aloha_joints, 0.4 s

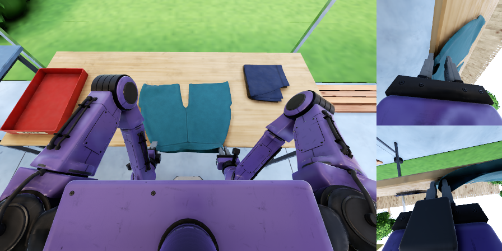R joints 80 23 22 131 -148 -117 8, 316 -179 26, 79 0 -62, 0 100 -1, 16. L joints 91 -10 10 129 -22 110 -127, 333 174 23, 78 0 -62, 62 0 78, 29. Torso joints 838. Base. Head 0 64. Camera 112 0 733, 44 0 -90, 0 -100 0
[1.596, -0.168, 0.180, 2.249, -0.379, 1.916, -2.220, 0.31, 1.402, 0.403, 0.386, 2.280, -2.592, -2.050, 0.138, 0.17, 0.838, 0.000, 0.000, 0.000, -0.001, 1.120]

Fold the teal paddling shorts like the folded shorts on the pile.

[1.652, -0.094, 0.211, 2.339, -0.329, 1.779, -2.211, 0.39, 1.483, 0.389, 0.364, 2.365, -2.559, -1.914, 0.088, 0.22, 0.838, 0.000, 0.000, 0.001, 0.000, 1.118]
